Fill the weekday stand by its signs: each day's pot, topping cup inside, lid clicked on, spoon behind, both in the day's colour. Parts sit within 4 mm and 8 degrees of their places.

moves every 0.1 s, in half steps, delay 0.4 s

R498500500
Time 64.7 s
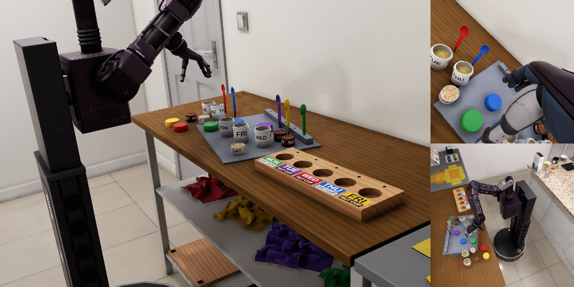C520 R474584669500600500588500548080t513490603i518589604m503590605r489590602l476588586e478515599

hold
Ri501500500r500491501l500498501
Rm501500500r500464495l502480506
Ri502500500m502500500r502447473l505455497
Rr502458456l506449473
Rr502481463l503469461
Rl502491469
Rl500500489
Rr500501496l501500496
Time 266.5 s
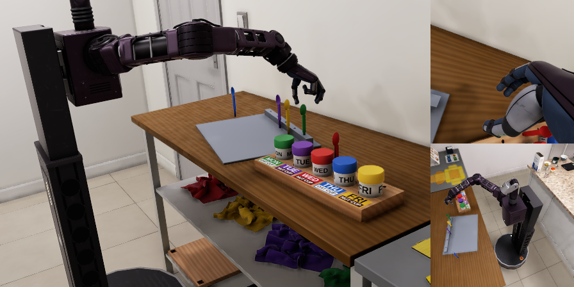C520 R561593593500600501600500496045t512510605i520568605m505568605r492534555l482533550e488536550

R473500619500466500500e521492566
R471502619500468500500e520494572
R471504617500470500500
R474506609500476498500
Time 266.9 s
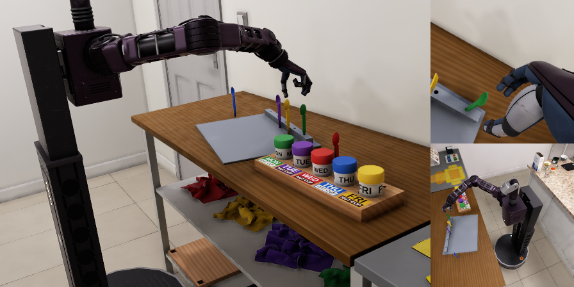C520 R556593617500600501597500523045t512510605i520568605m505568605r492534555l482533550e493535561

R478506596500482498500
R483514566500490500500
R488518541
R494514517
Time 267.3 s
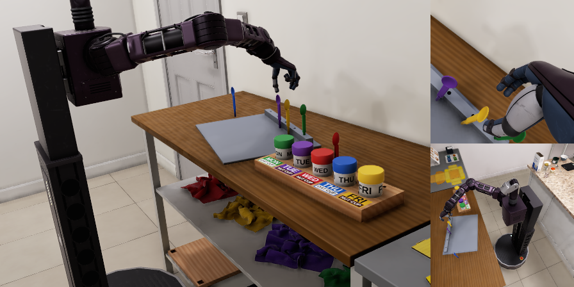C520 R551594640500600500590500543045t512510605i520568605m505568605r492534555l482533550e496534575

hold
R498500502
hold
hold
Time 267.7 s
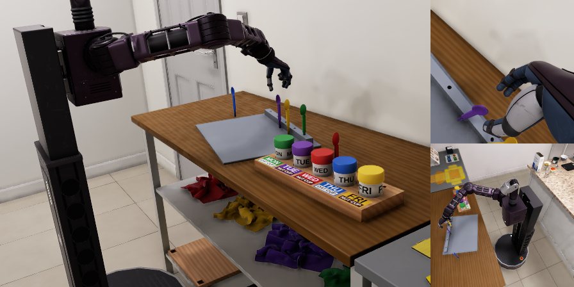C520 R548597653500600500587500549045t512510605i520568605m505568605r492534555l482533550e497536583

R496512499t500506500i500495500m500495500
R496526499
R496544499t500506500i500495500m500495500
R498554502t500505500i500495500m500496500
R498558502t500505500i500495500m500496500
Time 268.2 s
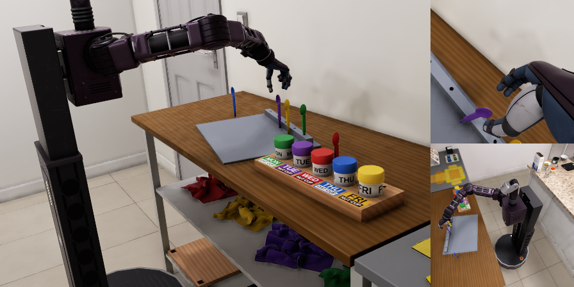C520 R548597653500600500587500549045t512510605i520568605m505568605r492534555l482533550e497537583

R498550502t500505500i500495500m500496500
R496536501t500505500i500495500m501496500
R496522499t500505500i500495500m501496500
R498508500t500505500i500495500m500496500
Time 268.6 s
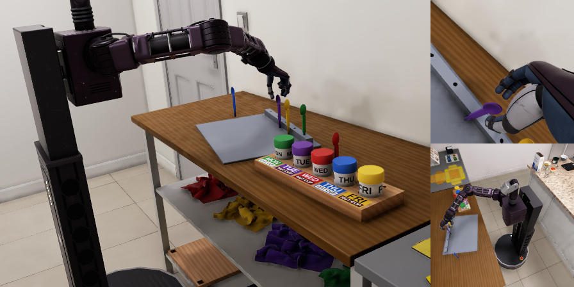C520 R548607653500600500587500549031t512518605i520561605m505562605r492534555l482533550e498542585

Rt500505500i500495500m500495500
Rt500505500i500495500m500495500
Rt500506500i500495500m500495500
Rt500506500i500495500m500495500
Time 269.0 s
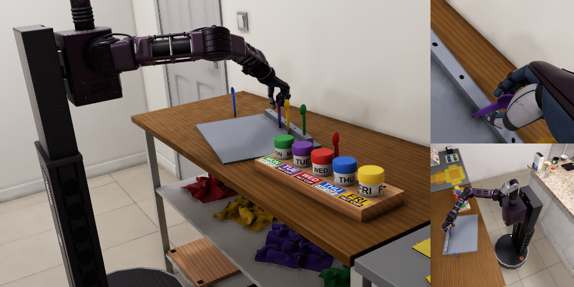C520 R548614653500600500587500549019t512523605i520555605m506557605r492534555l482533550e498545585

Rt500506500i500495500m500495500
Rt500506500i500494500m500495500
Rt500503499i499498500m500499500
Rt501505498i499498499m500499499r500500499l500500499
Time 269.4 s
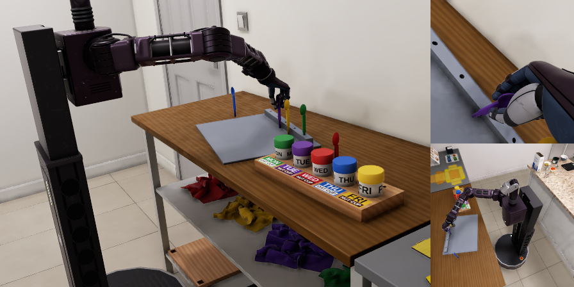C520 R548614653500600500587500549007t513530605i520549605m505551605r492534555l482533550e498545586

Rr500500498
Rt501505498l500500498
Rr500500498
hold
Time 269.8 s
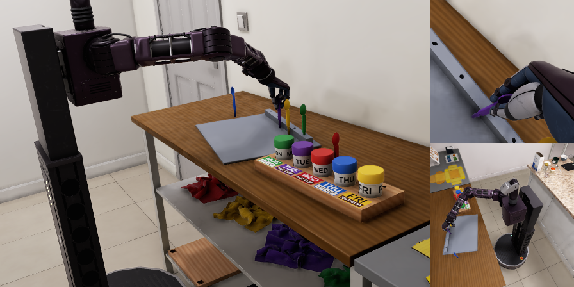C520 R548614653500600500587500549003t512532606i520546606m506548606r492534555l482533550e498545585

hold
R496480499
R494458497
R488434486500502498500
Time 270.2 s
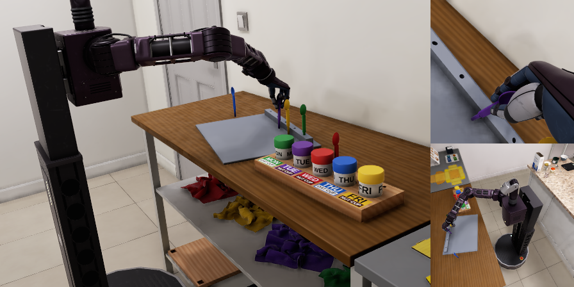C520 R548614653500600500587500549002t513533605i520547606m506548605r492534553l482533548e498545585

R480420471500504500500
R469416447500510500500
R460424426500516500500e479446418
R455438405500524500500e473458405
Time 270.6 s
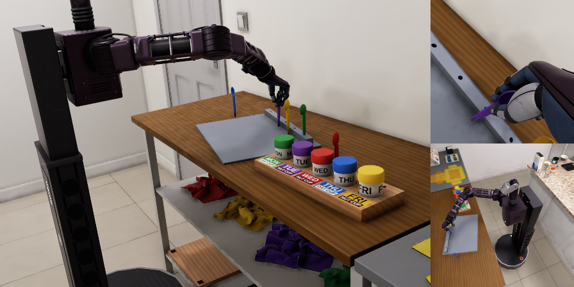C520 R548609652500600500587500548002t513533605i520547606m506548605r492534553l482533548e498541583

R456450395500530502500
R461464387500536502500
R470474385498540502500
R480484388498542502500
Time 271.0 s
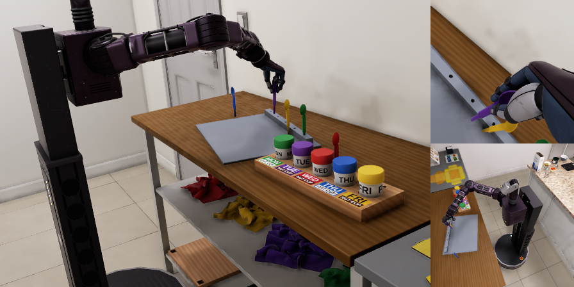C520 R541592638501600501592499539002t513533605i520547606m506548605r492533553l482533548e494532568

R489490393498542502500
R500496397500542500500
R508498400500544500500t500503499i499496498r500501499
R518500402500544502500
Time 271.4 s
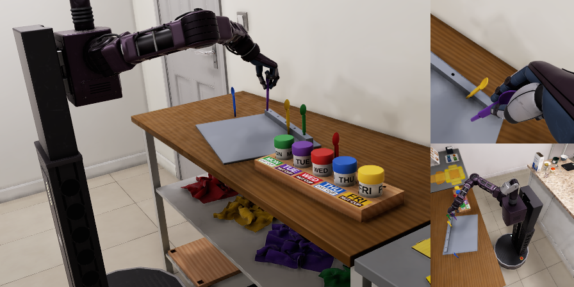C520 R536587619500600501598500518002t513533605i520547606m506548605r492533553l482533548e487531550

R526500403498544502500e476506468
R539500398498544500500
R547500400498542500500t501504499i499498499
R557506399500538500500
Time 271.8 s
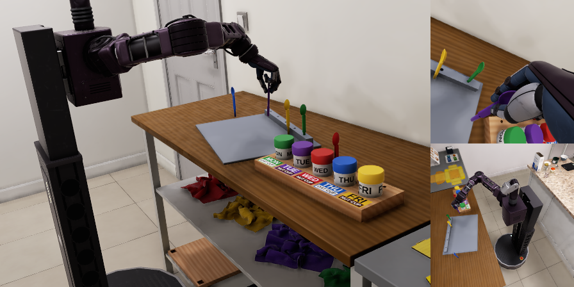C520 R536586598500600501599500489002t512532605i520546606m506548605r492534552l482533548e481535539

R564514404500534500500
R571530409498530500500
R570546421498524500500
R557562441498514498500
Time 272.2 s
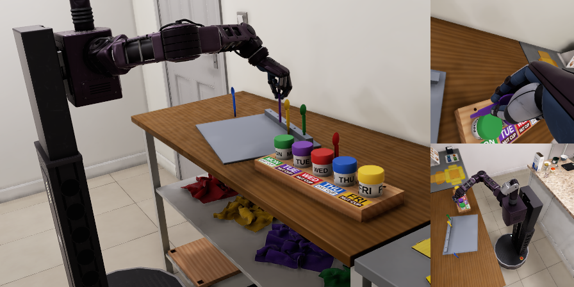C520 R545586578500600501592501461002t512532605i520546605m506548605r492534552l482533548e478536535

R540570463498506498500
R519564482
R507550495
R500528502
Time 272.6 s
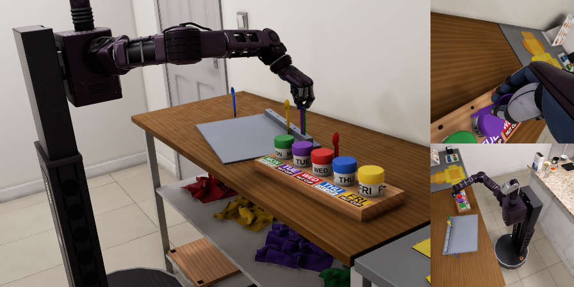C520 R558593561499600501583502444002t512532605i520546605m506548605r492534552l482533548e482539539

R498512502
hold
R498500502
hold
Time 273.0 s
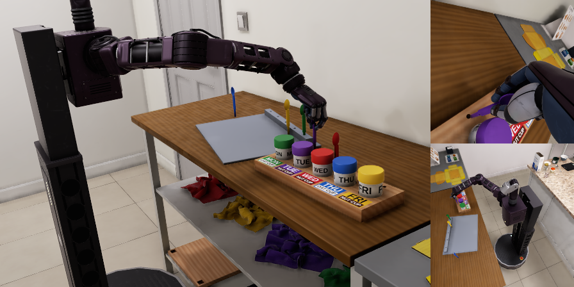C520 R563605557499600501582501443002t512532605i520546605m506548605r492534552l482533548e484542542

hold
hold
R499500506494500501500
R501500508490500501500
R501500508490500501500
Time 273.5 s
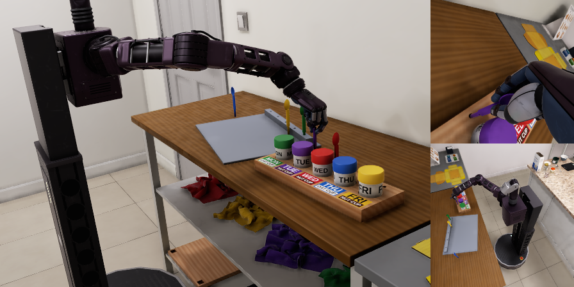C520 R563606557500600501582500443002t512532605i520546605m506548605r492534552l482533548e484542542

hold
hold
hold
R498500500498500500500
hold
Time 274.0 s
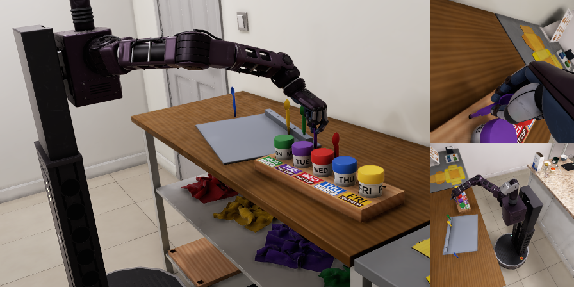C520 R563606558499600495582498443002t512532605i520546605m506548605r492534552l482533548e485542544

R498504500498500500500
R498504500
R498506502
R498508502
